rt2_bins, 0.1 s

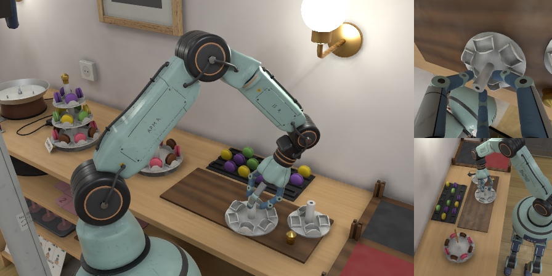R -209 -385 923, 37 26 -89, -86 45 -23, 39, tips 0 -28 147, 24 14 147, -24 13 147. Base. Camera -681 469 1656, 53 -70 -48, -80 -59 -1

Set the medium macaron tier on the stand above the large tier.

0 128 128 128 128 128 128 204 128 130 128 126 127 128 130 127 128 128 128 128
